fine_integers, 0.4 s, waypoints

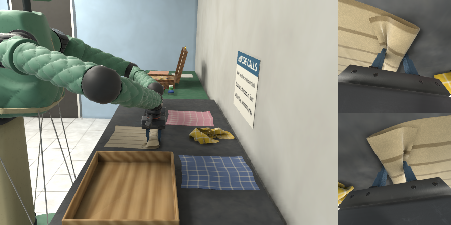R 649 -66 867, 0 20 -98, -100 0 0, 42. L 647 71 867, 0 -21 -98, 100 0 0, 46. Base. Camera 720 -1458 1431, 0 96 -29, 100 0 2
64890,-6614,86699,-21167,21151,2164,4214,64659,7062,86689,21063,21096,-2272,4610,0,0,0

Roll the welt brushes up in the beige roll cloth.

64833,-6630,86689,-21142,21011,2236,3611,64713,7074,86697,21081,21156,-2246,3644,-2,6,2
